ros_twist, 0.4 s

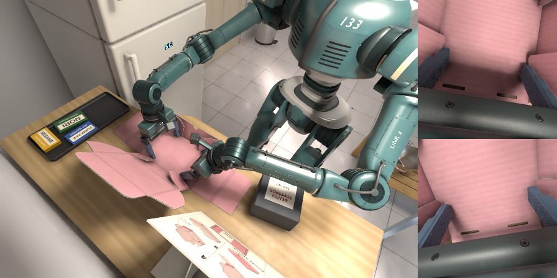R 556 -128 19, -7 17 -98, 94 35 -1, 107. L 510 -9 18, 21 -56 -80, -94 -34 0, 100. Base. Camera 728 333 647, -39 -50 -78, -83 56 6

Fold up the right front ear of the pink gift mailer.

right_twist: {linear: {x: 0.033, y: -0.098, z: 0.020}, angular: {x: 0.00, y: 0.00, z: 0.00}}
right_gripper: {position: 0.097}
left_twist: {linear: {x: 0.000, y: 0.000, z: 0.000}, angular: {x: 0.00, y: 0.00, z: 0.00}}
left_gripper: {position: 0.100}
cmd_vel: {linear: {x: 0.000, y: 0.000}, angular: {z: 0.000}}
